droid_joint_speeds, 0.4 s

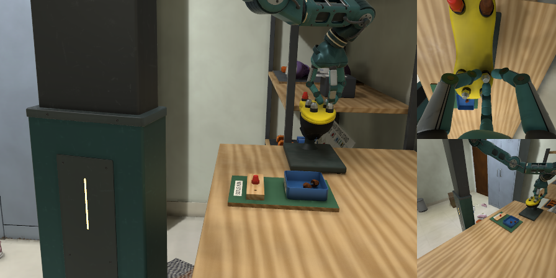R joints 55 54 35 32 -112 54, 428 -398 1008, 4 -4 -100, -23 -97 3, 23, tips 0 -20 153, 17 10 153, -17 10 152. Torso joints 814. Base. Camera -832 -432 1207, 93 28 -25, 29 -96 1

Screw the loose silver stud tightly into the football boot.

[0.00, 0.04, -0.10, -0.01, 0.04, -0.04, 0.84, 0.000, 0.000, 0.000, 0.000, 0.000, 0.000, 0.000, 0.000, 0.000, 0.000, 0.000, 0.000, 0.000]
